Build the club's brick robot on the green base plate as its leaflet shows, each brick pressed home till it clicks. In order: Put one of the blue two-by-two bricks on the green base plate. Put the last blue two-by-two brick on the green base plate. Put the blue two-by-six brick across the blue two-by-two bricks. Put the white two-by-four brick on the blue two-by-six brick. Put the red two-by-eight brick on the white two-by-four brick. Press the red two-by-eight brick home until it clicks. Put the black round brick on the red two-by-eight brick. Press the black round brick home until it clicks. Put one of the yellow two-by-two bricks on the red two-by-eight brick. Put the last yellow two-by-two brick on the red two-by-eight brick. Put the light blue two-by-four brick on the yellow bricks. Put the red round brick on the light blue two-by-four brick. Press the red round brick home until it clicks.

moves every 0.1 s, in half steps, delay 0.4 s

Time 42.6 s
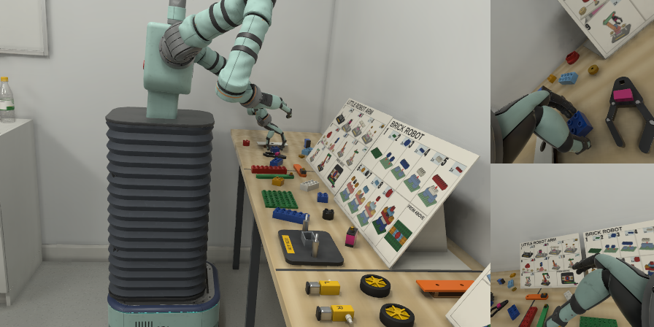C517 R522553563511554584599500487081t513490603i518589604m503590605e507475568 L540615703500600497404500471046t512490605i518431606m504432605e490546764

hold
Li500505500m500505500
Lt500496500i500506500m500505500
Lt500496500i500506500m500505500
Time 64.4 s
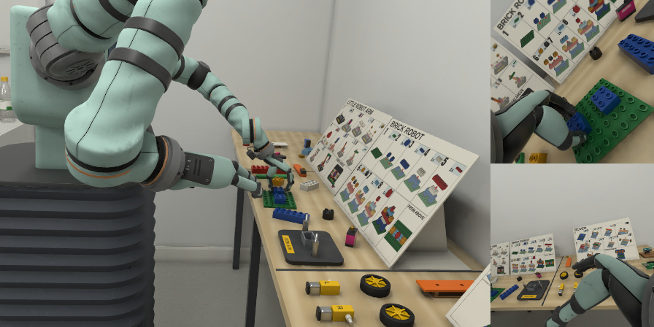C517 R493553395513554583599500484081t513490603i518589604m503590605e480475401 L533613563500600500400500498025t512481604i518443605m503442605e463535610

L498508505t501491498i500505499m500503499
L498504505t501500500i501499500m501499500
L498500505t500501500i500499500m500499500
L497496503t500501500i500498500m500498500
Lt500501500i500498500m500498500
Lt500505500i500494500m500494500
Lt500510500i500490500m500490500
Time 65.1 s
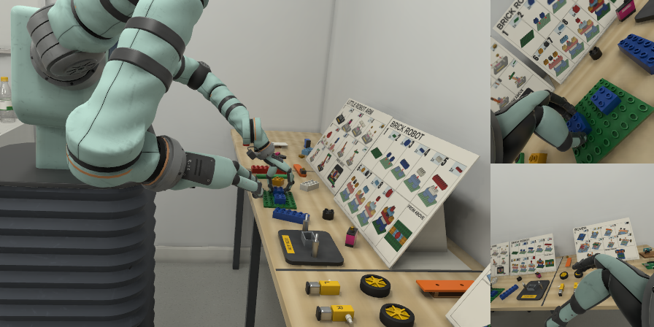C517 R494553395513554583599500484081t513490603i518589604m503590605e480475401 L533613563499600500400499498027t512482604i518443605m503442605e463535610

Lt501507500i500492500m500493500
Lt501503500i499496500m500496500
hold
hold
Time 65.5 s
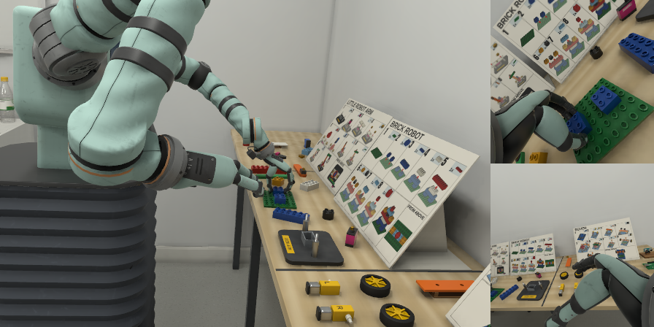C517 R494553396513554583599500484081t513490603i518589604m503590605e479475401 L533613563499600500400499498031t512484604i519440605m503440605e463535611

hold
hold
Le493514499
Le481532501
L498498501e476544499
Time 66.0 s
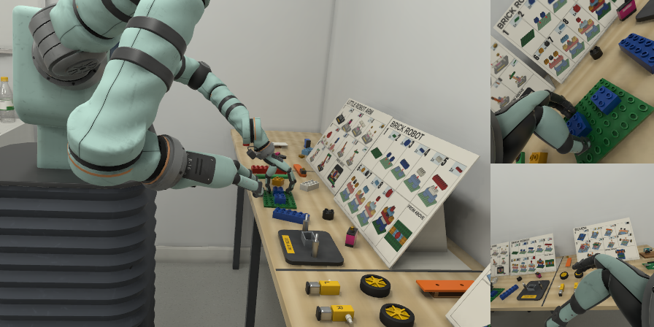C517 R494553395513554583599500484081t513490603i518589604m503590605e479475401 L533613563499600500400499498046t513490604i518432605m503432605e463535611

Le473548498
Le480538498
hold
hold
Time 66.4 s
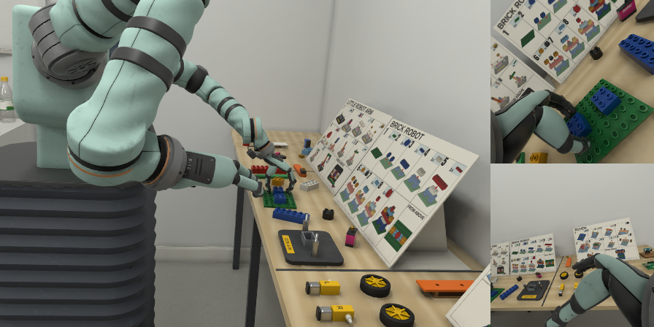C517 R494553395513554583599500484081t513490603i518589604m503590605e479475401 L533613563499600500400499498046t513490604i518432605m503432605e461538611

hold
hold
L498472501497496499500
L504448498495492498500
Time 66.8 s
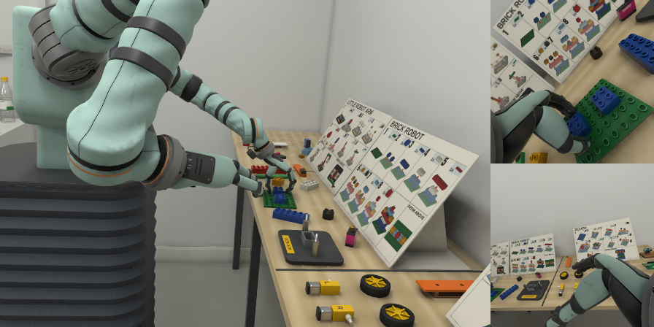C517 R494553395513554583599500484081t513490603i518589604m503590605e479475401 L533613563499600500400499498046t513490604i518432605m503432605e457546610

L518450486488484498500
L533464475482474499500
L538480471481470497500
L540490470481468495500
L534496468481468495500
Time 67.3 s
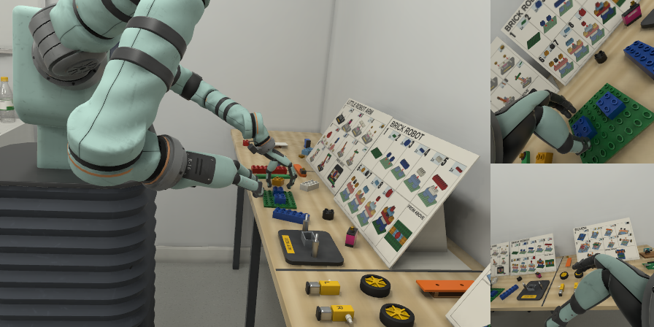C517 R494553395513554583599500484081t513490603i518589604m503590605e479475401 L533608563500600498400500495046t513490604i518432605m503432605e457543612

L525498466482470493500
L512498460483470490500
L499500457483470490500
L490500456484470487500
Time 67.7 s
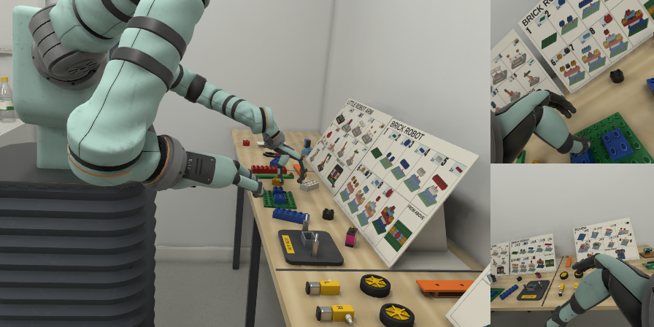C517 R494553395513554583599500484081t513490603i518589604m503590605e479475401 L542603556504599484404499473046t513490604i518432605m503432605e461546606

L486500456484470487500e493534468
L482500458484468487500e491536467
L476500458486468486500
L471500458486470486500
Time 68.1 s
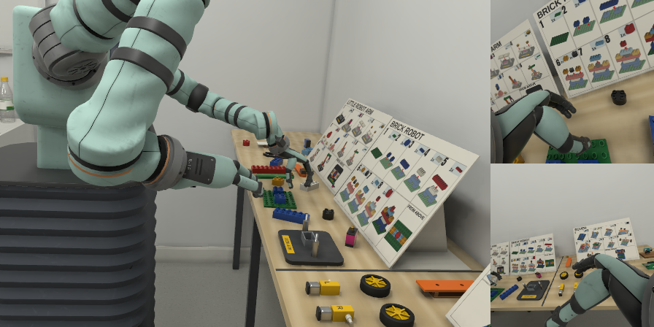C517 R494553395513554583599500484081t513490603i518589604m503590605e479475401 L546603547514595473412499452046t513490604i518432605m503432605e463553598

L471498458485470485500
L470500459487470484500
L467500457489470483500e462560431
L465502454490470482500e448566413
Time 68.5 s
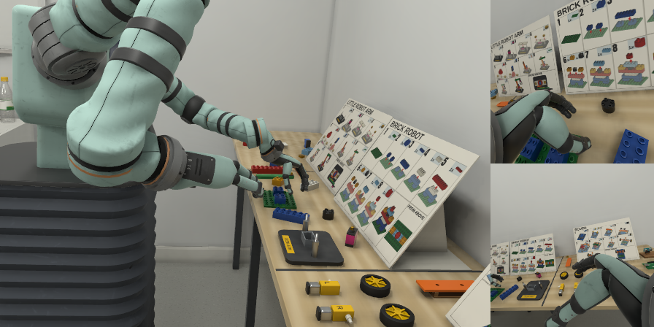C517 R494553395513554583599500484081t513490603i518589604m503590605e479475401 L543603539529590467425500434046t513490604i518432605m503432605e461562591

L464502455491470484500e451552414
L467500462494476485500
L474500470495482489500
L485500485498490494500
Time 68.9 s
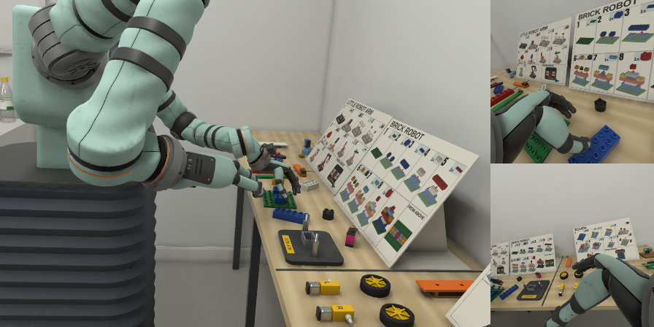C517 R494553395513554583599500484081t513490603i518589604m503590605e479475401 L538603529546582467442500419046t513490604i518432605m503432605e454573579

hold
hold
hold
hold
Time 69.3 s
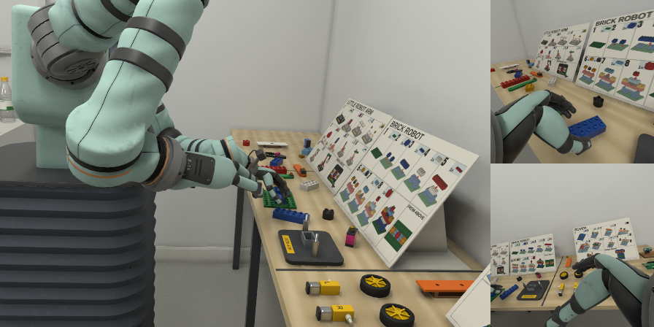C517 R494553395513554583599500484081t513490603i518589604m503590605e479475401 L531604519562574473461500408046t513490604i518432605m503432605e446582565

L518520512500502500500
L536540524
L531540517500502500500
L515534505e519490503
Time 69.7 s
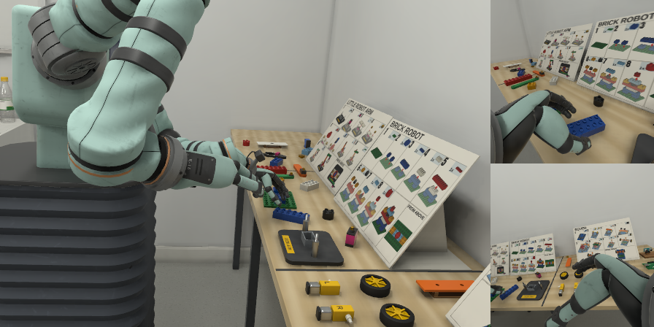C517 R494553395513554583599500484081t513490603i518589604m503590605e480475401 L530604519563573474462500407046t513490604i518432605m503432605e445582564

L506522500
L504512498
L500506500
hold
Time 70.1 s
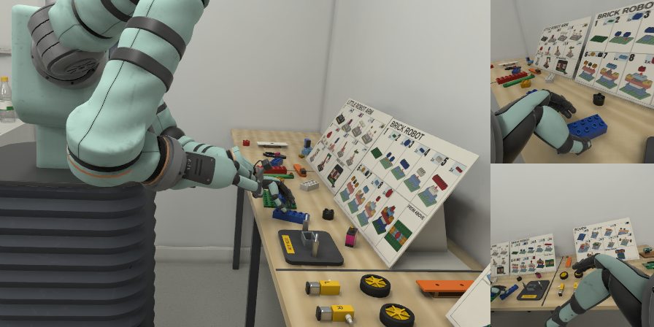C517 R494553395513554583599500484081t513490603i518589604m503590605e480475401 L535610521563573474461500408046t513490604i518432605m503432605e448580565

hold
Lt500496500i500503500m500503500
Lt500494500i500505500m500505500
L498498501
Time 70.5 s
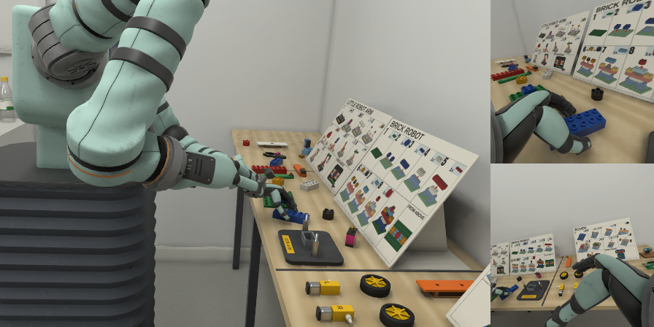C517 R494553395513554583599500484081t513490603i518589604m503590605e479475401 L537615521562573473461500408046t513490604i518432605m503432605e450579565

Lt500496500i500505500m500505500
Lt500496500i500504500m500505500
Li500504500
Lt500497500i500504500m500505500
Lt500497500i500504500m500505500
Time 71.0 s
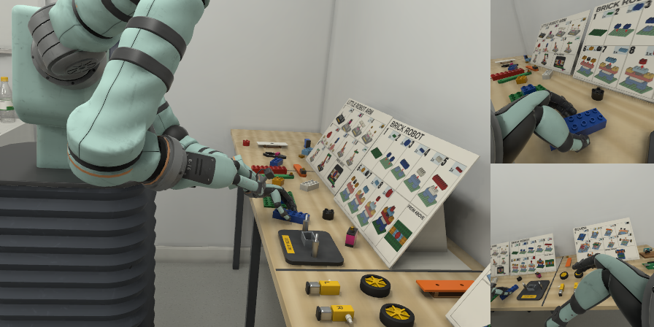C517 R494553395513554583599500484081t513490603i518589604m503590605e479475401 L537615521562574473461500408038t513486604i518436605m503435605e450579565

Lt500501500i500499500
Lt500499500i501500500m500499500
Lt500494499i500503499m500500499
Lt500489498i500506499m500501499
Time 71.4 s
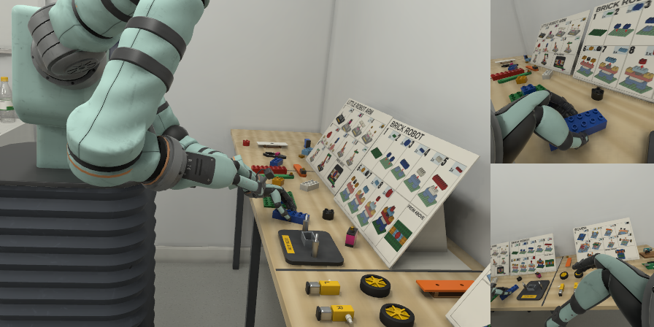C517 R494553395513554583599500484081t513490603i518589604m503590605e479475401 L537615521562574473461500408031t513483604i518440605m504439605e450579565

Lm500502499
Lt500493499m500503500
Lt500495500i500504500
Lt501495499
hold
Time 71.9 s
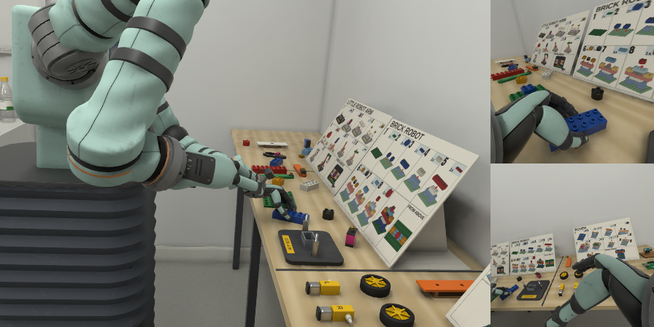C517 R494553395513554583599500484081t513490603i518589604m503590605e479475401 L537615521562574473461500408028t513482604i518441605m504441605e450579565

Lt501494499m500502499
hold
L497482503500502500500
L496454506
L490428513500506500500
